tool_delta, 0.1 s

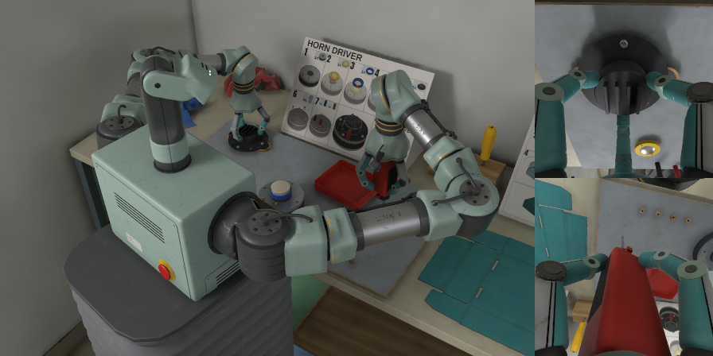R 213 933 1073, -1 100 -1, -57 0 82, 41, tips 0 -28 144, 26 13 145, -25 13 145. L -117 1134 1570, 0 100 0, 100 0 -9, 60, tips 0 36 146, 33 -20 146, -33 -20 146. Base. Camera 1986, -3 64 76, 100 5 0

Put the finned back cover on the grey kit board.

R500500499500500500485t500524489i467482479m534483479 L500500501500500500505t500503500i503499500m498499500 B500500500
